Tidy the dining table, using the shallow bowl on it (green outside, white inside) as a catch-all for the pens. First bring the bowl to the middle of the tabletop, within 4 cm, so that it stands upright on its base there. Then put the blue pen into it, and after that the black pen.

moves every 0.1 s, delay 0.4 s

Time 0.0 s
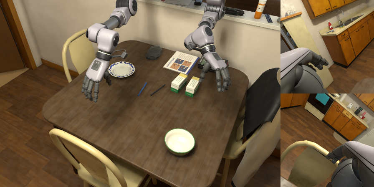C542 R459667442500600500451500413096t515488623i526605624m505606625r484606622l460602603e483616544 L577664449492594466445524580096t515512623i526395624m505394625r484394622l460398603e600627561

hold
B500499502
B501497507
B502494513
B503491520
B505489527
B506486534
B507483540
B508480546
B509478552
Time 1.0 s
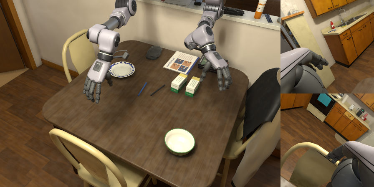C542 R461667439500600500454500411096t515488623i526605624m505606625r484606622l460602603e482616543 L579664451493594466442524578096t515512623i526395624m505394625r484394622l460398603e598627563

B510476557
B511474562
B512472567
B513470571
B514469573
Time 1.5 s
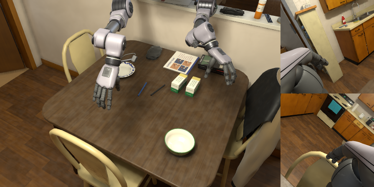C542 R473667430500600500468500405096t515488623i526605624m505606625r484606622l460602603e477616535 L588664460499594465430524568096t515512623i526395624m505394625r484394622l460398603e589627574

B514468576
B515466581
B515466582
B516465584
B516464587
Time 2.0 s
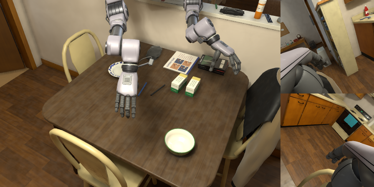C542 R495667419500600500493500400096t515488623i526605624m505606625r484606622l460602603e473615522 L599664477507594466416524548096t515512623i526395624m505394625r484394622l460398603e572627587

B517464587
B517464587
B516464585
B515465583
B515465584
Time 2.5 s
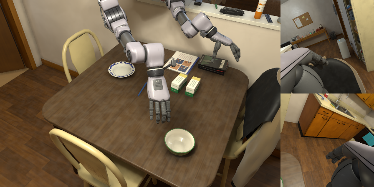C542 R525667414500600500523500403096t515488623i526605624m505606625r484606622l460602603e472615506 L606664501517594470405524521096t515512623i526395624m505394625r484394622l460398603e547627598

B515466582
B515467580
B514468576
B513470572
B513472568
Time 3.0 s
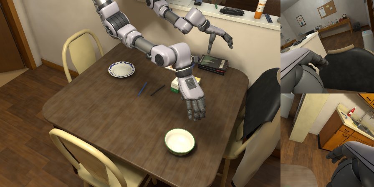C542 R555667418500600500552500415096t515488623i526605624m505606625r484606622l460602603e477615489 L605664526526594477403524490096t515512623i526395624m505394625r484394622l460398603e519627600

B512474562
B510476557
B508478552
B508480547
B507483541
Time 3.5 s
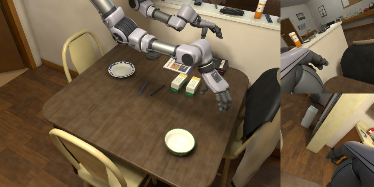C542 R580667430500600500574500433096t515488623i526605624m505606625r484606622l460602603e485615476 L598664547531594485410524464096t515512623i526395624m505394625r484394622l460398603e495627594

B506485535
B505488528
B504491522
B502494515
B501497507
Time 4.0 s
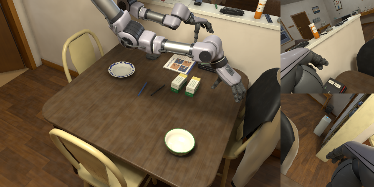C542 R594667441500600500585500448096t515488623i526605624m505606625r484606622l460602603e492615469 L590664560534594491418524447096t515512623i526395624m505394625r484394622l460398603e480627586

hold
hold
hold
hold
hold
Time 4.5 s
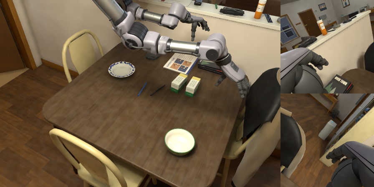C542 R599667446500600500589500454096t515488623i526605624m505606625r484606622l460602603e495616467 L587664565534594493422524442096t515512623i526395624m505394625r484394622l460398603e475627583

hold
Lm500507500r500502500
Lm500533494r502520501l502508504
Lm500555473r504551487l508536505
Li500501500m500549457r505561457l512560485
Lm500526462r502540448l510552457
Lr500513463l504525456
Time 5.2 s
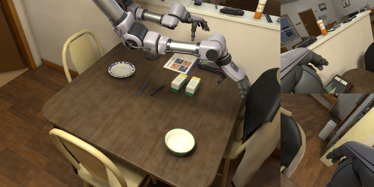C542 R599667446500600500589500454096t515488623i526605624m505606625r484606622l460602603e495616467 L587664564534594494422524442096t515512623i526395624m505399625r484396622l460398603e475627583

Li500499500m500503492r500502488
Lm500500494r500500495l500499491
R499501499t500502501i500499501m500498500r500498500l500499501 L499501500500501500500t500499500i499506501m500500496l500499496
R496507490498504499500t500505501i500495501m500495500r500495500l501496502 L493503497499504501500t500495501i499510501r500499497
R492514480496508497500t500508501i499492501m500492500r501492500l501494503 L486507494499508502500t500492501i499511500
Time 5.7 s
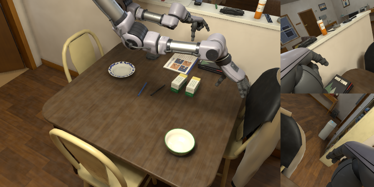C542 R599667446500600500589500454096t515488623i526605624m505606625r484606622l460602603e495616467 L587664564534594494422524442071t515512623i526396624m505456579r489460570l473464566e475627583

R488520469494511496500t500509501i499492500m500490500r501491500l501493503 L480510492498512502500t500490501i499510499
R485522462492513494500t500510500i500495498m500489500r501490500l501494503 L476512490497514503500t500490500i499510494
R482523459490513492500t500510500i500497498m500489500r501490500l501494502 L474514489497516503500t500490497i499510490
R480523458489512491500t500511500i500496499m500489500r501489500l502493502 L472515488497517504500t500490491i499509487
R481519460490510489500t500511500i499493500m500490500r501489500l502492502 L472514489497517504500t500490487i499509490
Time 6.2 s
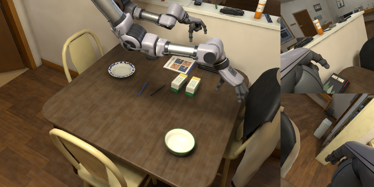C542 R597671440502600496585496447088t515495624i525596627m505600625r485599622l461597606e494617466 L583666563532594490418522448059t515505624i525407625m505457574r489460566l473463560e472626584

R481517460489509488500t500511500i499490500m500490500r501490500l502493501 L472514488497517504500t500490488i499509495
R479515461489506487500t500503500i499489500m500495500r500495500l501494500 L471515488497517504500t500490492i499510498
R479513463490503486500t500502500i500495500m500496500r500497500l501496500 L472515488496518504500t500490497i499505500
R480511468491499485500t500502500i500495500r500498500l501496500 L472515488496518504500t500495499i500503499
R482509474492495485500t500506499m500498499 L473514488497517503500t500495499i499507498m500500498r500500499l500500498
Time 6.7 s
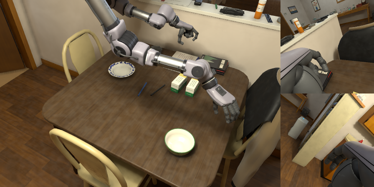C542 R588682418516596477569473433058t515512625i524587625m505582625r486582622l464586609e485622461 L568674556521595477405514474033t515488614i524424610m505457574r489460566l473463560e460620588

R483508481494491486500t499500500i500499500m500499500l500500499 L472515488497517504500t500501500i500501500m500499500r500500501l500500499
R485507488497488488500t500502500i500498500l500499500 L472515488497517504500t500499500i500500501m500500501r500500501
R487508496501486490500t500499500i500499500m500501500 L473515488497517504500t500499500i500501500m500500501r500499500
R488508500503485492500 L473515487497517504500t501491497i499509496m500500497r500500497l500500498
R488509504504485496500e491502500 L475513488497516504500t500498500i500499500m500500499r500500499l500500501
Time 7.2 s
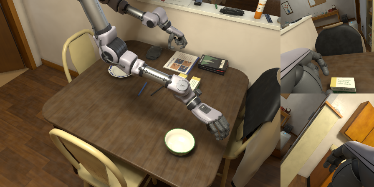C542 R578687400540584463559445441044t515518624i523577625m505576625r487577622l465578610e473626456 L552682549506595468400508505016t516476608i523435608m505457573r489460566l473463559e452615590

R490509507506486499500i500501500e493502499 L478511490498514504500m500500501r500501501l500500501
R490510510508486501500e492501495 L481511492498513504500
R488511509508486503500 L482510491498511503500r500500501
R489511510509486505500 L488506495498508502500
R489511511510487507500 L494503498
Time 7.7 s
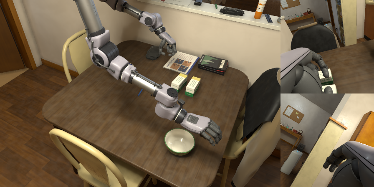C542 R572692400559578479565439455045t515517624i523576625m505577625r487577622l466578610e465628452 L538689542490593464406502533011t516472607i522436608m505456573r489460565l473463559e450613593

R489510510510489509500
R488510510510490511500
R489508508510491512500
R490506508510492513500
R491504506509494515500
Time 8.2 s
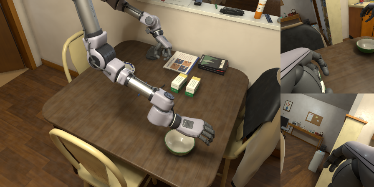C542 R566698407554584507580452464045t515517624i523577625m505577625r487577622l466578610e462628449 L531692540481591464411500547015t516474608i523433609m505456574r489460566l473463559e451613594

R493502505508496516500
R496498503508497516500
R497495502507498517500
R500490500505500517500
R504486500504501518500
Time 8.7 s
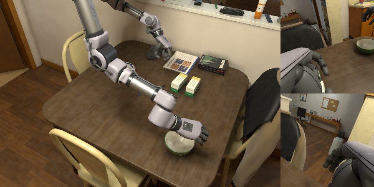C542 R559701412530591529593479470045t515517624i523577625m505577625r487577622l466578610e464628447 L531692540481591464411500546015t516474608i523433609m505456574r489460566l473463559e451613594

R510479498503503517500
R515472498501505517500
R518468498500505515500
R519469499499505512500
R513478499499503508500
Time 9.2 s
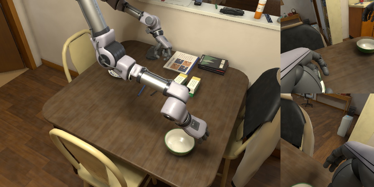C542 R558697413501592540594512469045t515517624i523577625m505577625r487577622l466578610e472625446 L531692540481591464411500546015t516474608i523433609m505456574r489460566l473463559e451613594

R506490500
hold
L500500500
hold
R500502500 L500502500
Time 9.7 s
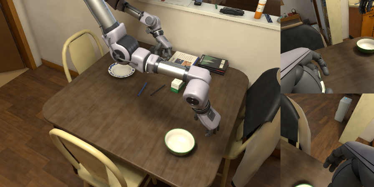C542 R565683412485590540587531462045t515517624i523577625m505577625r487577622l466578610e485619447 L531692540481591464411500546015t516474608i523433609m505456574r489460566l473463559e451613594

R500506500e499507501 L500506500e500506499
R500512500e499514501 L500512500e499513500
R499518500e499520501 L500518500e499519500
R500523500e500521500 L500523500e500521499
R500527500e501521500 L500527500e502523499
R500524500e500521500 L500524500e501521499
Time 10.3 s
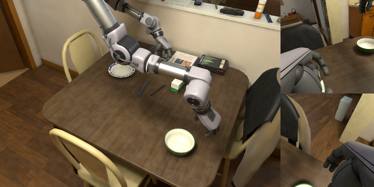C542 R565685412485590540587531462045t515517624i523577625m505577625r487577622l466578610e486620447 L531694540481591464411500546015t516474608i523433609m505456574r489460566l473463559e451614594

R500523500e500521500 L500523500e500521499
R500522500e500522500 L500522500e500521499
R500519500e499521501 L500519500e499520500
R500520500e499521501 L500519500e499520500
R500521500e500521501 L499521501e499521500
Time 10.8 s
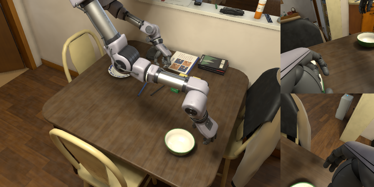C542 R565697412485590540587531462045t515517624i523577625m505577625r487577622l466578610e486630447 L531707540481591464411500546015t516474608i523433609m505456574r489460566l473463559e452625594

R500521500e500522500 L500522500e500522500
R500520500e500521501 L500520500e500521500
R500522500e500521500 L500521500e500521499
R500521500e500522501 L500521500e499521500
R500520500e500522501 L500521500e500521500
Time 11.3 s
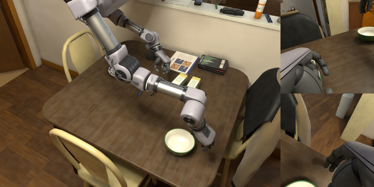C542 R565709412485590540587531462045t515517624i523577625m505577625r487577622l466578610e486642447 L531718540481591464411500546015t516474608i523433609m505456574r489460566l473463559e452637594

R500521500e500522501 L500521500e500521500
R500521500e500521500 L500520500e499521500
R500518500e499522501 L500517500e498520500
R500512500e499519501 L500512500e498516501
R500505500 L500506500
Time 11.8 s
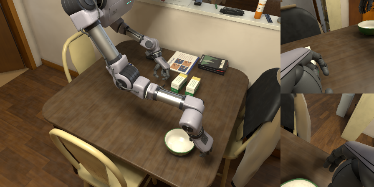C542 R565720412485590540587531462045t515517624i523577625m505577625r487577622l466578610e486654447 L531730540481591464411500546015t516474608i523433609m505456574r489460566l473463559e452648594

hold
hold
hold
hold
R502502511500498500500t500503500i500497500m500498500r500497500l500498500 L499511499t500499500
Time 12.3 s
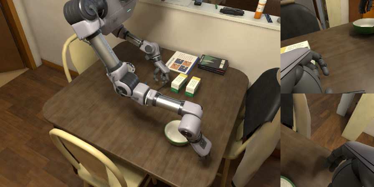C542 R565727412485590540587531462045t515517624i523577625m505577625r487577622l466578610e486663447 L531736540481591464411500546015t516474608i523433609m505456574r489460566l473463559e451657594

R504503523500495500500t500505500i500495500m500496500r500495500l501496500 L497521497t500496499i500503499m500500499r500500499
R505504534500492500500i500495500m500496500r500495500 L496525497t500498500i500501500m500501500
R505505537500491500500t500504500i500495500m500496500r500495500l501496500 L497523497t500498500i500501500m500500499
R504510538500491500500t500503500m500496500l501496500 L497521496501500500500t501496499i500504499m500500498r500500498l500500498
R502514534500493500500t500503499m500499500 L497518497t501492497i500507497m500500497r500500497
R498519523500496500500t501513497i499493498m500497499 L498514497t500502501i500499501m500500501r500500501l500500501
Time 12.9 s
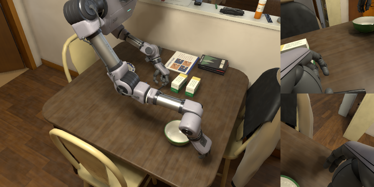C542 R566727417484590540588531465041t515519624i523574625m505575625r487574622l466576610e486663450 L531740539481591464411500546013t516473608i523434609m505456574r489460566l473463559e452658593

R496521513t500501500i500499500m500498500 L498511498
R495520508t500504500i500497500 L499507498t499505502
R496517506t499494502i500503501m500500501 Lt499503502
R496514505 Lt498504502
R497511504 Lt498504503
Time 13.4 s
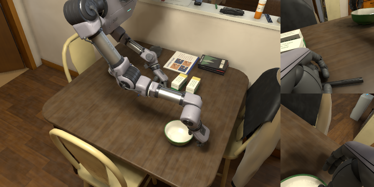C542 R567733434479591537592531477027t515527623i522568625m505571625r487569622l467570610e488664461 L529751537481591464411500546004t516467607i522439608m505457572r489460564l473463558e454661588

R498506502
Lt498504503r500500501
Lt497505504
hold
Lt497505504
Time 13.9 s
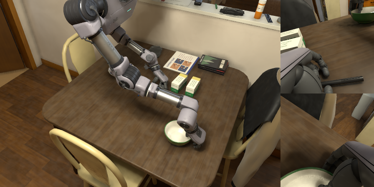C542 R566742437479591537592531477029t515525625i522568625m505569625r487569622l467570610e487664462 L529751537481592465411500546010t517471606i523435610m505456574r489460566l473463560e455661588

hold
Lt497506505
hold
hold
R498501499 Lt496506504
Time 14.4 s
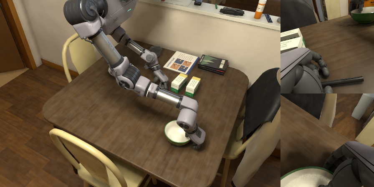C542 R565742438479591537592531477030t515524625i522569625m505569625r487569622l467570610e487664462 L530751537481592465411500546011t516471607i523435610m505456574r489460566l473462560e455661588

hold
Lt496507504
Rt500505500i500496500m500496500r500496500l501497500 Lt499500502i500504500
R499500500t500506500i500495500m500495500r500495500l501495500 Lt499497501i499505500
Rt500506500i499495500m500495500r500495500l501495500 Li499505500
Rt500505500i499495500m500495500r500495500l501494500 Lt499498501i499505500
